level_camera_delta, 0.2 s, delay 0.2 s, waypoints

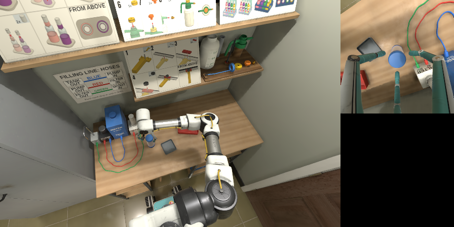R -157 1029 451, 0 100 0, -78 0 62, 79, tips 0 -46 199, 40 23 199, -39 23 199. Camera 2018, 0 84 54, 100 0 0

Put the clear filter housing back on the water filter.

R500504501500500500499t500501500i499500500m500500500
